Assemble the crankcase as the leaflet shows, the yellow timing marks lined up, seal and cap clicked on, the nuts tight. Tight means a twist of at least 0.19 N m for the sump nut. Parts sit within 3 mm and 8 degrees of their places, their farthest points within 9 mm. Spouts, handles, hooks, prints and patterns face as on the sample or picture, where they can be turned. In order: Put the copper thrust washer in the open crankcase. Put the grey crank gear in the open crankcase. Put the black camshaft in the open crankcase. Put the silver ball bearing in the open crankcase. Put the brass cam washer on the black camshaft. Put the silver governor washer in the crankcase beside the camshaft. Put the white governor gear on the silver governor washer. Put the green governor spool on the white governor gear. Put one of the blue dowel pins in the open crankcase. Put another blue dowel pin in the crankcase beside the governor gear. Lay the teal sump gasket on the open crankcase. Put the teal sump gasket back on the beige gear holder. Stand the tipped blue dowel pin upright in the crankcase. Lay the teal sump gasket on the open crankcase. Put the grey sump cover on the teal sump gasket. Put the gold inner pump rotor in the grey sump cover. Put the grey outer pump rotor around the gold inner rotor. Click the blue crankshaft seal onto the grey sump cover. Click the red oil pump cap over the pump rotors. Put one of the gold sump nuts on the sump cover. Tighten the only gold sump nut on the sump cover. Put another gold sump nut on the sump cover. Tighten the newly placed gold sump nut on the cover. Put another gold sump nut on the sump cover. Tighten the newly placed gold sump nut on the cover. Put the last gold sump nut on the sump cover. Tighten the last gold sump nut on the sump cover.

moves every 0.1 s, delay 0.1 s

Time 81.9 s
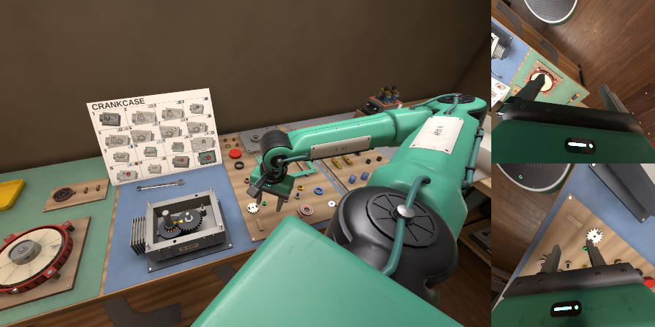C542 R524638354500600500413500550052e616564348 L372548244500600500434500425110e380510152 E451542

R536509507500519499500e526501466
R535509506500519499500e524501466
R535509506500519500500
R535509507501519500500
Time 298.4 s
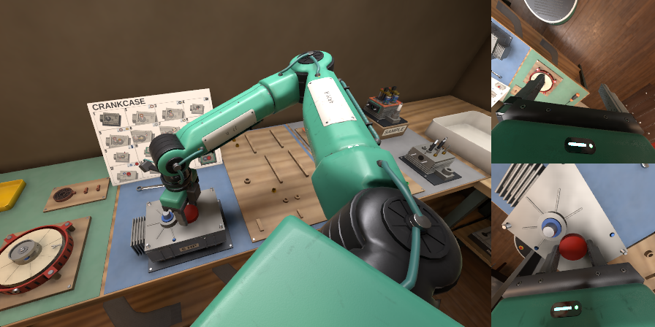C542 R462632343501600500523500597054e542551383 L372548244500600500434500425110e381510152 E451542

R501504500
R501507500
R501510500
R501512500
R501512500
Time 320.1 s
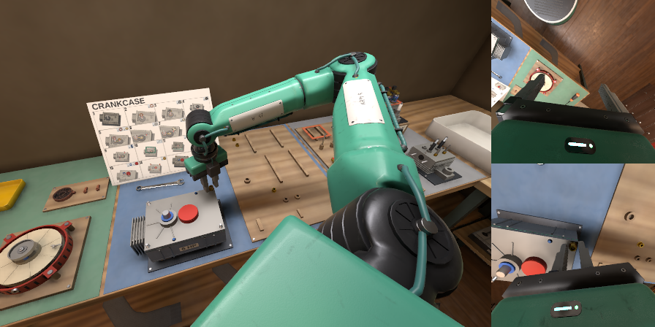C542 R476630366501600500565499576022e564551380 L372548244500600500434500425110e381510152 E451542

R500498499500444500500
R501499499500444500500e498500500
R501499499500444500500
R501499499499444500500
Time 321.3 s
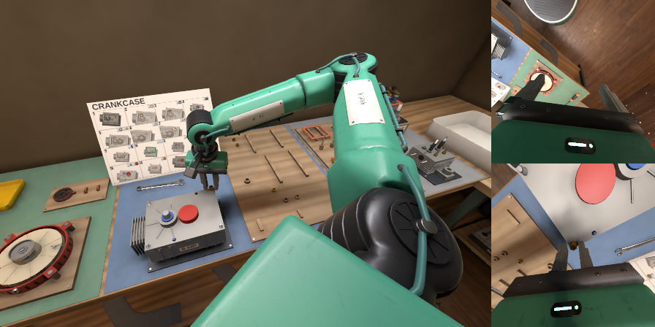C542 R476630366501600500400501497022e564551380 L372548244500600500434500425110e381510152 E451542

R500499499500444500500
R500500500500444499500e497499501
R500499500500448499500
R501499499500467500500
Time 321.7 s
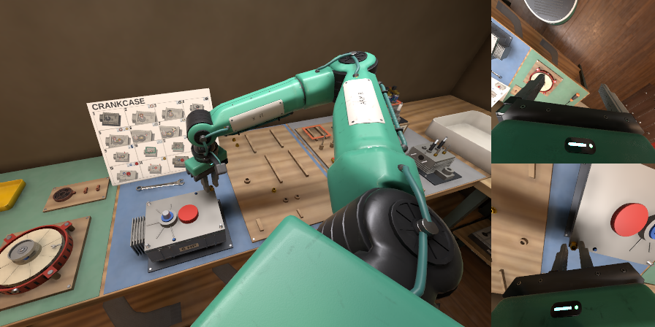C542 R476630366501600501433501426022e564551380 L372548244500600500434500425110e380510152 E451542

R501499499500487500500
hold
hold
R501499499500500500478
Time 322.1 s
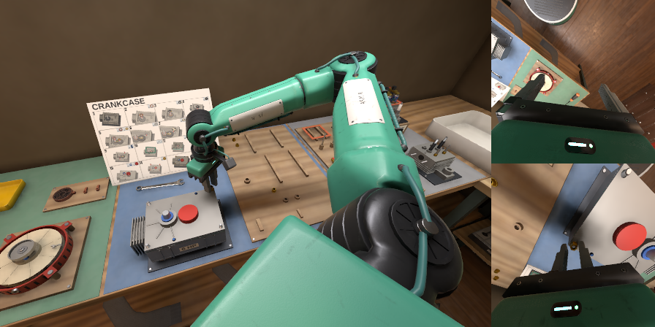C542 R476630366501600501449501414022e564551380 L372548244500600500434500425110e381510152 E451542

hold
hold
hold
R501499500500504500500
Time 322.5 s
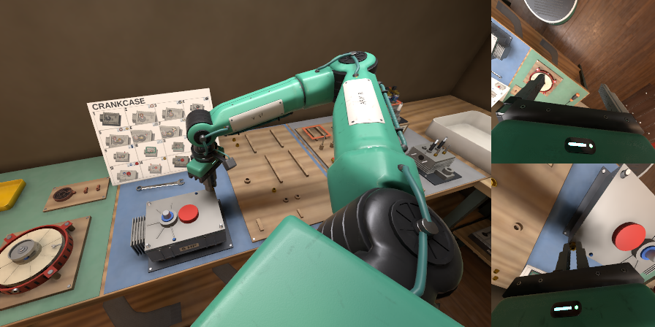C542 R476630366501600500449501414012e564551380 L372548244500600500434500425110e381510152 E451542

R501499500500523500500
R501499500500543500500e497497500
R501499500501554500500
R501499500501556500500
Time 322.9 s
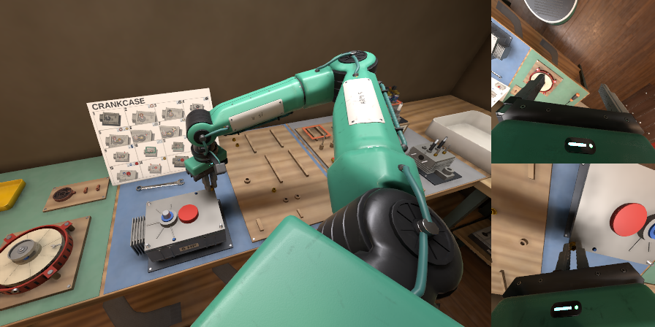C542 R476630366501600500414501449012e564550380 L372548244500600500434500425110e381510152 E451542

R501499500501556500500
R501499500500556500500e498498500
R501499500501556500500
R501499500501556500500
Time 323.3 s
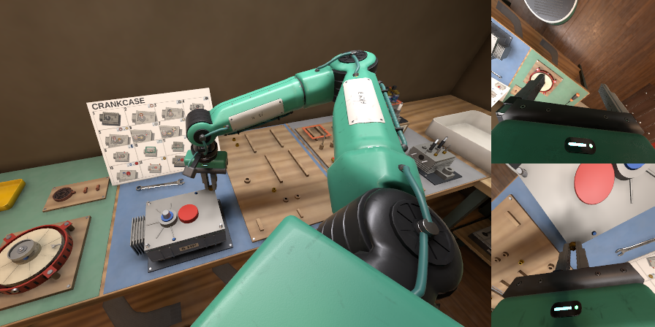C542 R476630366501600500404501527012e564550380 L372547244500600500434500425110e381510152 E451542

R501499500501556500500
R501499500501555500500e499499501
R501499500501555500500
R501499500501555500500
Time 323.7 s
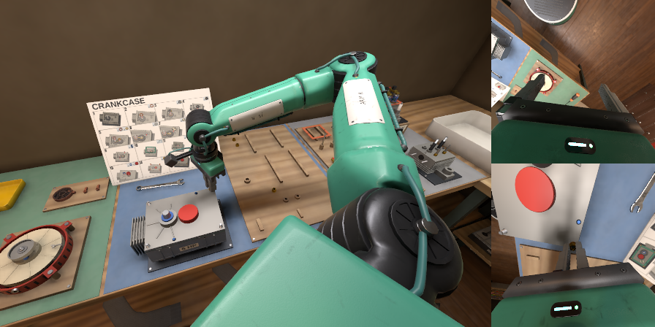C542 R476631366501600500453501588012e564551380 L372548244500600500434500425110e381510152 E451542

R501499500501556500500e498499500
R501499500501556500500
R501499500501556500500
R501499500501556500500e499499501
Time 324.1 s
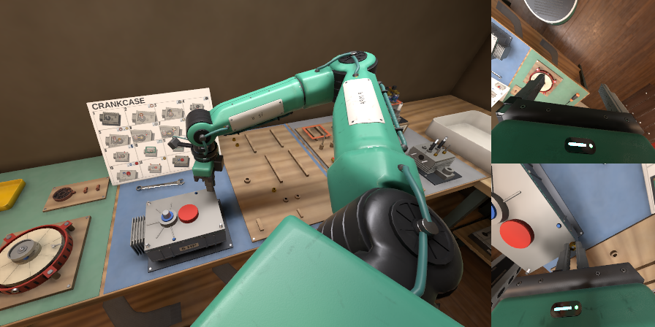C542 R476630366501600500531500595012e564551380 L372548244500600500434500425110e381510152 E451542

R501499500501556500500
R501499500501556500500e496497500
R501499501501556500500
R501500501501555500500
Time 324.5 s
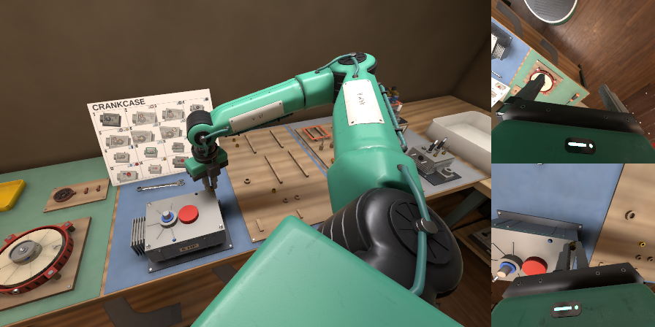C542 R476631366501600500585500552012e564551380 L372548244500600500434500425110e380510152 E451542

R501500501501556500500e496499500
R501500501501556500500
R501500501501556500500
R501500501501555499500
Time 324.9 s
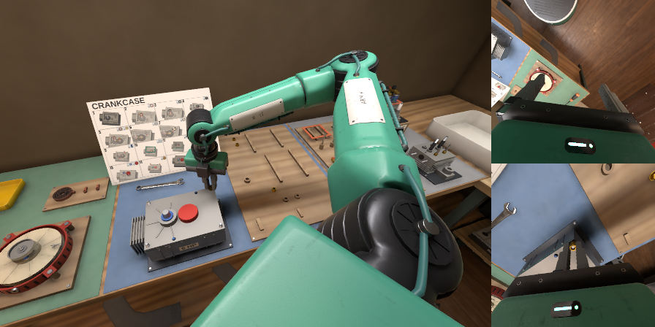C542 R476630366500600500594500465012e565551380 L372547244500600500434500425110e381510152 E451542

R501500501501556499500e496497501
R501500500501553500500
R501500500501534500500
hold
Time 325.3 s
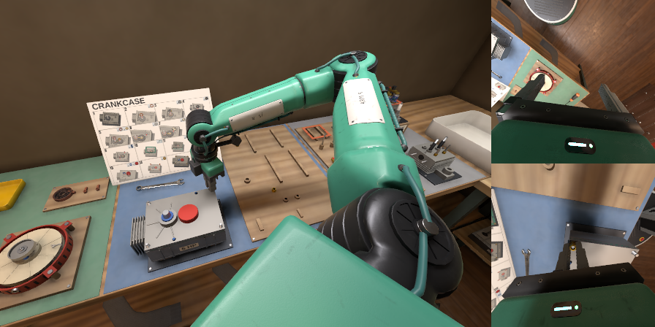C542 R476630366501600500550500414012e564551380 L372548244500600500434500425110e381510152 E451542

hold
hold
R501499501500500500510
hold
hold
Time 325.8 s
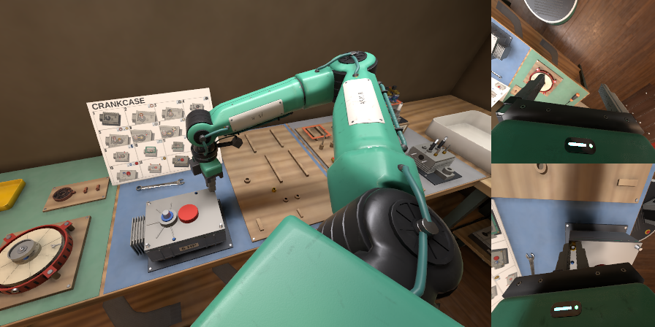C542 R476630366501600500549500413018e564551380 L372548244500600500434500425110e381510152 E451542

hold
R501499498500487500500
R501499498500466500500
R501500499500451500500e499499501
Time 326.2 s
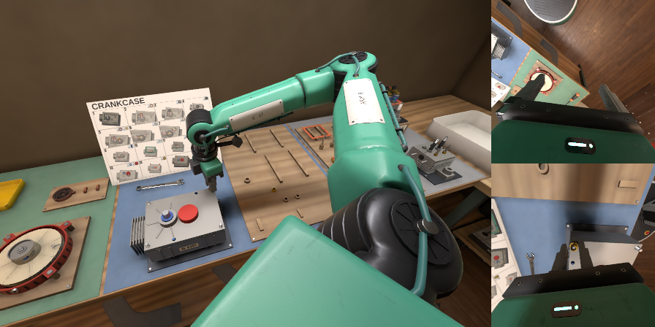C542 R476630366501600500559500420022e564551380 L372548244500600500434500425110e381510152 E451542

R500500499500445500500
R500500499500444500500
R501500500500444500500e499500500
R501498500500444500500
